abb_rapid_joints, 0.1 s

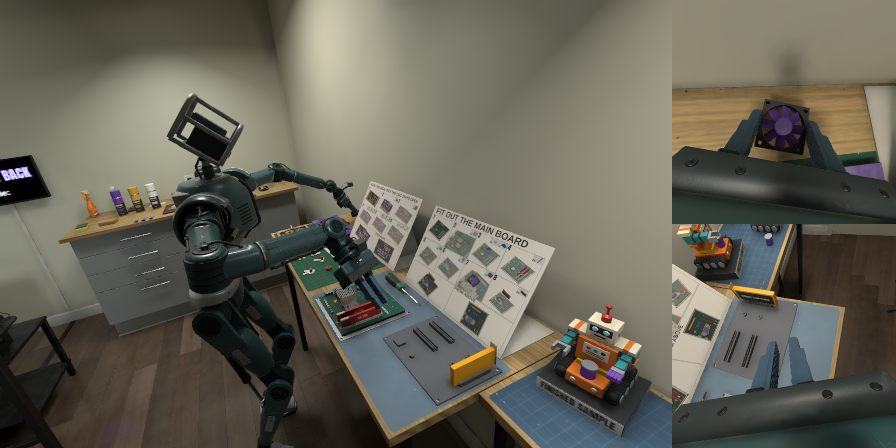R joints 93 76 -97 109 -133 81 87, 496 -487 185, 43 -51 -75, -76 -65 1, 14. L joints 90 65 -117 66 -79 30 -1, 593 531 64, 58 1 -81, 1 -100 -1, 57. Torso joints 438. Base. Camera 383 -1113 643, 5 93 -36, 99 -10 -13
T_ROB_R: MoveAbsJ [92.9,76.2,-97.4,108.7,-132.6,81.4,86.5], vmax, fine, tool0;
T_ROB_R: g_MoveTo 14.4;
T_ROB_L: MoveAbsJ [90.0,65.1,-116.9,66.4,-78.8,29.7,-0.8], vmax, fine, tool0;
T_ROB_L: g_MoveTo 56.7;
Set_torso [437.6];
Set_base [0.0,0.0,0.0];

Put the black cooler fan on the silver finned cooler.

T_ROB_R: MoveAbsJ [92.9,76.1,-97.4,108.6,-132.6,81.3,86.5], vmax, fine, tool0;
T_ROB_L: MoveAbsJ [95.9,72.0,-117.5,79.3,-84.9,33.1,1.4], vmax, fine, tool0;
T_ROB_L: g_MoveTo 47.0;
Set_base [0.0,-0.1,0.0];
